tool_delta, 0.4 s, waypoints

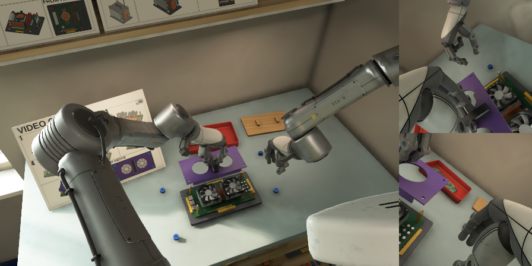R 225 811 634, 0 100 0, -32 0 95, 32, tips 15 27 134, 25 74 135, 7 75 135, -11 43 71. L 20 778 631, 0 100 1, -95 0 -31, 10, tips 16 -36 134, 25 -63 135, 8 -62 136, -11 -47 60. Base. Camera 1734, -2 72 70, 100 3 0

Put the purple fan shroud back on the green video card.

R500501500t500500500i500500501m500501500r500500500 L563496523500501501490t503472489i498513495m498514493r500500500 B500500501
